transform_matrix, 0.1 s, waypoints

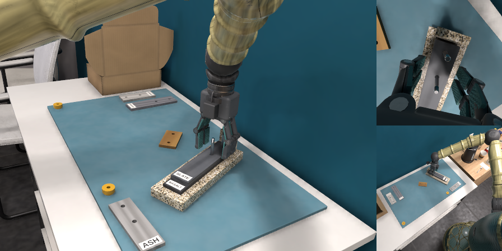R 686 -514 74, 1 0 -100, -17 -99 0, 67. Base. Camera -57 -766 515, 82 37 -45, 43 -90 5
matrix: 0.985 -0.170 0.008 0.686 -0.170 -0.985 -0.002 -0.514 0.008 0.000 -1.000 0.074; gripper: 0.067
base: 0.000 0.000 0.000

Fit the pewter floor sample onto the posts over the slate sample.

matrix: 0.985 -0.170 0.000 0.688 -0.170 -0.985 -0.004 -0.511 0.000 0.004 -1.000 0.111
